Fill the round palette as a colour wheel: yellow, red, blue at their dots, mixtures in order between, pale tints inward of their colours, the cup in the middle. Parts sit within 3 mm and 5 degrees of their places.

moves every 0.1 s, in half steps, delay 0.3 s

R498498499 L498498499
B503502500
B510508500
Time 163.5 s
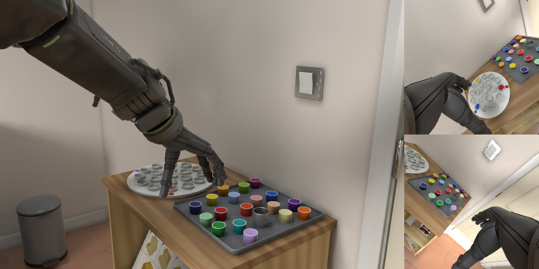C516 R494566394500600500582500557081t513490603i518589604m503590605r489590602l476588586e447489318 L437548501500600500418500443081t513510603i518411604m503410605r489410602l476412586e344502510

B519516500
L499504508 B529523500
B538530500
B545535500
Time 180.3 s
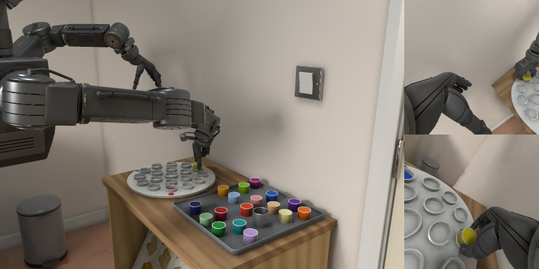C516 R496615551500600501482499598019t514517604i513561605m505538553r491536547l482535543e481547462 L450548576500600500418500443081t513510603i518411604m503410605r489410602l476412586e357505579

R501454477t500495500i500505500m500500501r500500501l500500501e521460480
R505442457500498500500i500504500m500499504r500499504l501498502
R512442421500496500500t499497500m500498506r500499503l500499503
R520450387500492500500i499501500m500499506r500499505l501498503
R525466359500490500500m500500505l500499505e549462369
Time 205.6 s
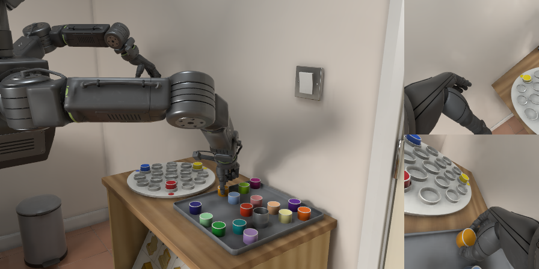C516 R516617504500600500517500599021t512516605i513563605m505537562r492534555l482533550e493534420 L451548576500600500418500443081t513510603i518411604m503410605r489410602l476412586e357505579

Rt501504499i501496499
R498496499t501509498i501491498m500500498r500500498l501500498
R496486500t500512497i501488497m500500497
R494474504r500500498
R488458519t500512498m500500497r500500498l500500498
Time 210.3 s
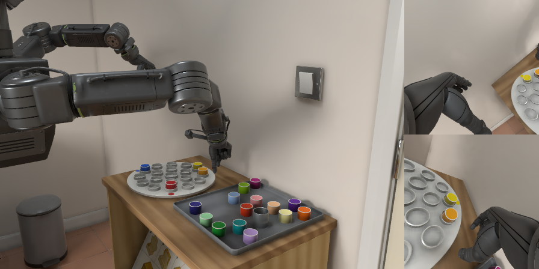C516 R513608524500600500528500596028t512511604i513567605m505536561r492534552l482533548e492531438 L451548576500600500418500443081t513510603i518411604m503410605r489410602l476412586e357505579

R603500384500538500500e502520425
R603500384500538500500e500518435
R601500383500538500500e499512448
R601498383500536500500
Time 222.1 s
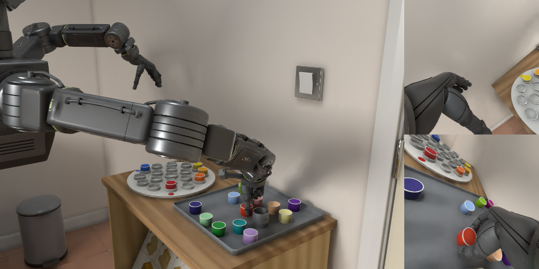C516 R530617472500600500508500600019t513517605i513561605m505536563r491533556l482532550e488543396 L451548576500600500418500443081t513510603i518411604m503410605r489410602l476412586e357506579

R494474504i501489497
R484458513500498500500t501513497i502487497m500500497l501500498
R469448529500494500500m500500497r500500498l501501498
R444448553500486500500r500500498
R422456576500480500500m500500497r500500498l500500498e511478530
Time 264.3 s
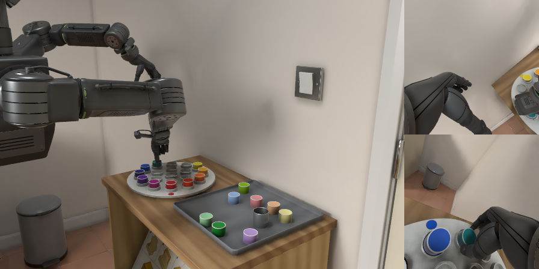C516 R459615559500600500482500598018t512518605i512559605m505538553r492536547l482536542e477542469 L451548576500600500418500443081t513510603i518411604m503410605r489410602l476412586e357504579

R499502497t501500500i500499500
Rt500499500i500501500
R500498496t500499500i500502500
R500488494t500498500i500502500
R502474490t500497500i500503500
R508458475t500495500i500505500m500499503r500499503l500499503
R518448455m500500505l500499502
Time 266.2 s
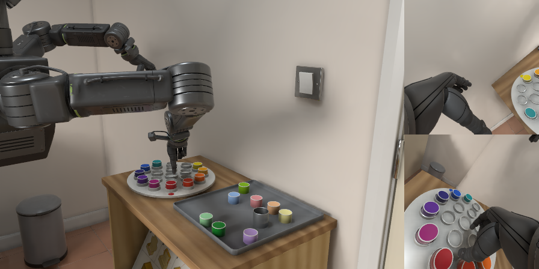C516 R478606518500600501485499599028t513511605i512567606m505537562r492534555l482533549e493530428 L451548576500600500418500443081t513510603i518411604m503410605r489410602l476412586e357504579

R563502355e464512365
R564500353500504500500e454514367
R564500353e446512377
R564500353498504499500
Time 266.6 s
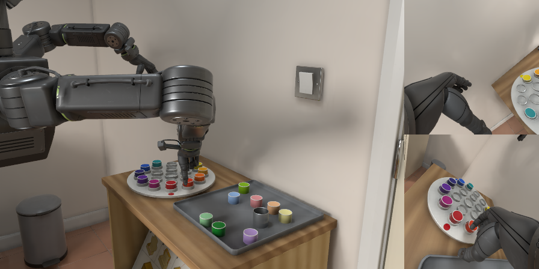C516 R488606496500600500487500599028t513511605i512567606m505537562r492534555l482533550e492530405 L451548576500600500418500443081t513510603i518411604m503410605r489410602l476412586e357504579

R563502355
R561504359
R554512371500502500500
R547520389
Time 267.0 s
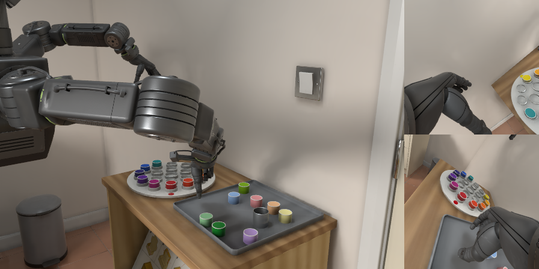C516 R498606474500600501489499599028t513511605i512567606m505537562r492534555l482533550e484532385 L451548576500600500418500443081t513510603i518411604m503410605r489410602l476412586e357504579

R532528420
R521530448
R510524474
hold
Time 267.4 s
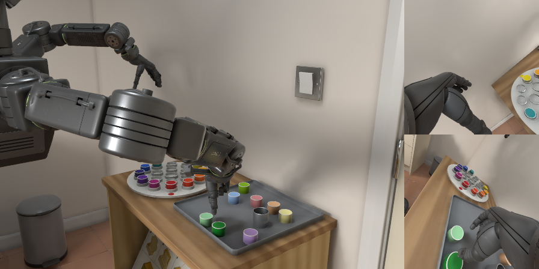C516 R507607454500600501490499600028t513511605i512567606m505537562r492534555l482533550e475535372 L451548576500600500418500443081t513510603i518411604m503410605r489410602l476412586e357504579

hold
hold
hold
hold
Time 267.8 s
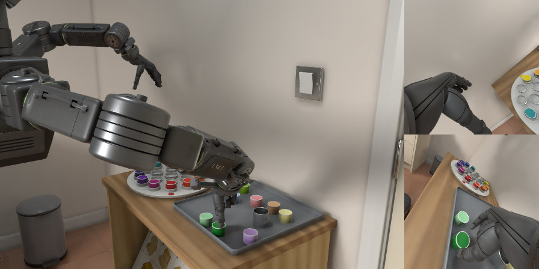C516 R510611447500600501491499600028t513511605i512567606m505537562r492534555l482533550e474536371 L451548576500600500418500443081t513510603i518411604m503410605r489410602l476412586e357504579

hold
hold
R497498501
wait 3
R496510500
R496522500
R496530500
R497530501
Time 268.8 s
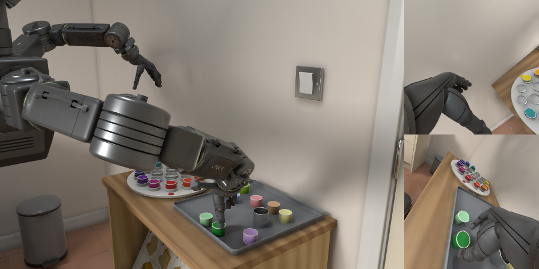C516 R510611447500600501491499600028t513511605i512567606m505537562r492534555l482533550e474536371 L451548576500600500418500443081t513510603i518411604m503410605r489410602l476412586e357504579

R497520501
hold
hold
hold
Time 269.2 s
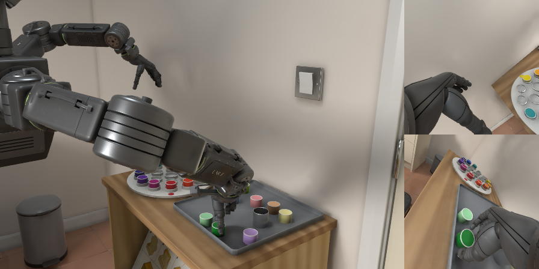C516 R509616448500600500491500600028t513511605i512567606m505537562r492534555l482533550e475537372 L451548576500600500418500443081t513510603i518411604m503410605r489410602l476412586e357504579

hold
R498500499t500505500i500495500
hold
Rt500505500i500494500
Rt500505500i500494500
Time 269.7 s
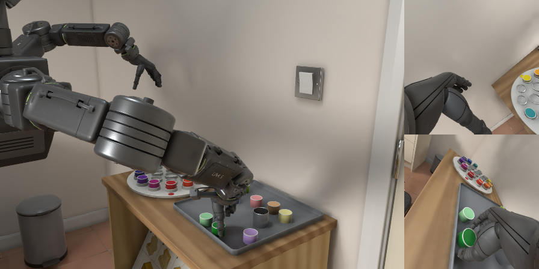C516 R509617448500600501491499600028t513511605i512567606m505537562r492534555l482533550e475537372 L451548576500600500418500443081t513510603i518411604m503410605r489410602l476412586e357504579

Rt500505500i500493500
Rt500501499i500497499
Rt500505498i501493498r500500499
R497496501t500510498i501489497m500500497r500500498l500500498
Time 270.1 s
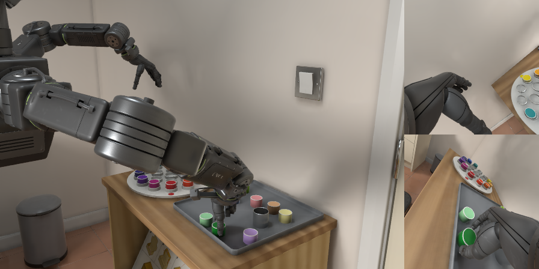C516 R509617448500600501491499600019t513517605i512561606m505536562r492534555l482533550e475537372 L451548576500600500418500443081t513510603i518411604m503410605r489410602l476412586e357504579

R497486501t501514497i502488497r500500497
R495472507l501500498
R492458520m500500497r500500498l501501498e506484502
R485448542t501512498i501488497r500500498e509482510
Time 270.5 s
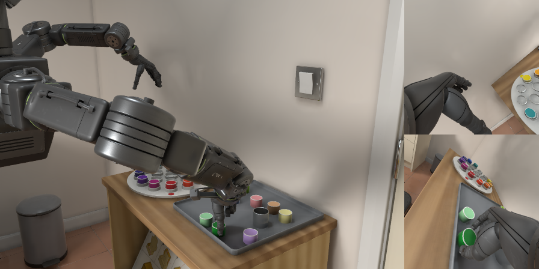C516 R509617448500600501491499600018t513517604i512559605m505537561r492534554l482533549e475537372 L451548576500600500418500443081t513510603i518411604m503410605r489410602l476412586e357504579

R474448576500502500500m500500497r500500498l500500498
R464456606
R456472631500502500500m500500498r500500498l500500498
R451484642500502500500e561476600
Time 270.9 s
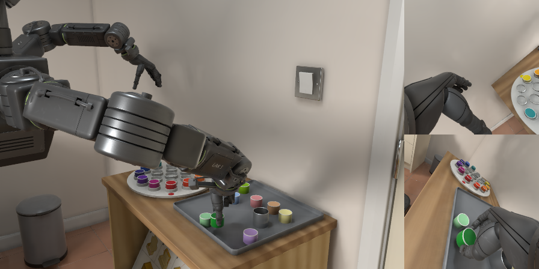C516 R508611451500600501491499600018t513517604i513559605m505537557r492534551l483534547e475536372 L451548576500600500418500443081t513510603i518411604m503410605r489410602l476412586e357504579

R449492648500504500500m500500498r500501498l500501498e563476612
R449496648e560476630
R447496647e551478635
R447498647502504501500m500501499r499501499l500501499
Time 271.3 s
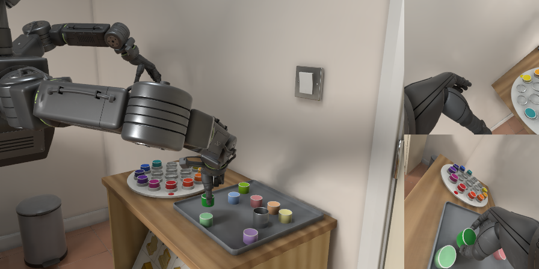C516 R502607470500600500492500600018t513517604i513559605m505537555r492534549l482533544e482533382 L451548576500600500418500443081t513510603i518411604m503410605r489410602l476412586e357504579

R447498647
R449498648503504499500
R449498648503504499500
R449500648503504499500r500501499e501502652
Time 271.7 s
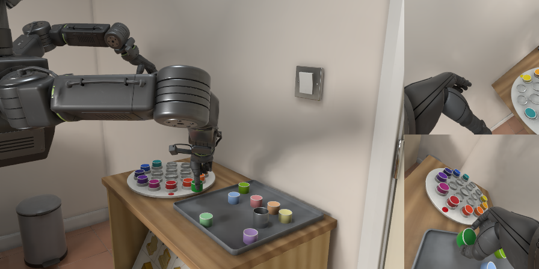C516 R495607493500600499494501600018t513517604i513559605m505537553r492535548l482535543e491529401 L451548576500600500418500443081t513510603i518411604m503410605r489410602l476412586e357504579

R449500648503504499500
R449500648503504499500
R449500648
R449498648502504501500e460522641
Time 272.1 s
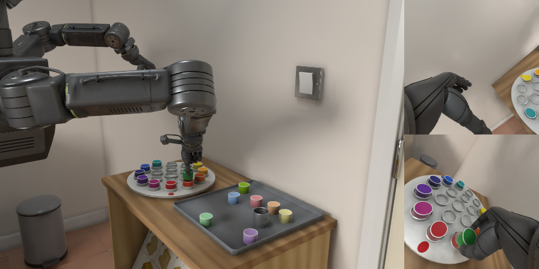C516 R487607516500600500496500600018t513517604i513559605m505538553r491535547l482535543e493529423 L451548576500600500418500443081t513510603i518411604m503410605r489410602l476412586e357504579

R449500648502504501500
R451500644
R456508631501504498500
R461512612
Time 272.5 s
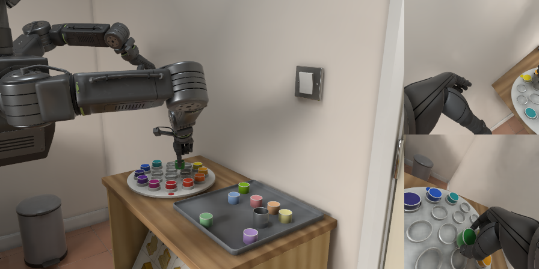C516 R480607538500600500497500600018t513517604i513559605m505538553r492536547l482535543e490531445 L451548576500600500418500443081t513510603i518411604m503410605r489410602l476412586e357504579

R472520579
R482524551503502499500
R491520527
hold
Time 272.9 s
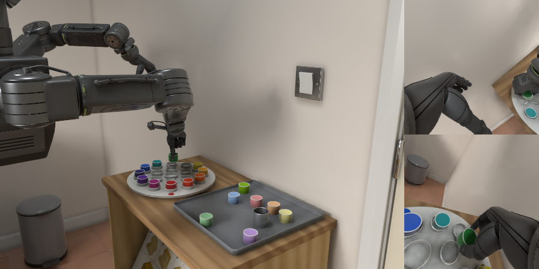C516 R473608559500600499499501600018t513517604i513559605m505538553r492536547l482535543e481536464 L450548576500600500418500443081t513510603i518411604m503410605r489410602l476412586e357504579

hold
hold
hold
hold
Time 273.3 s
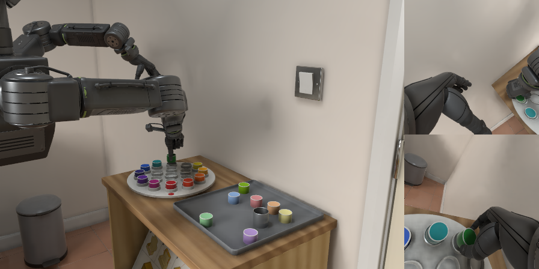C516 R471611564500600500499500600018t513517604i513559605m505538553r492536547l482535543e476541470 L451548576500600500418500443081t513510603i518411604m503410605r489410602l476412586e357504579

hold
R500498496
R500498494
R501498492
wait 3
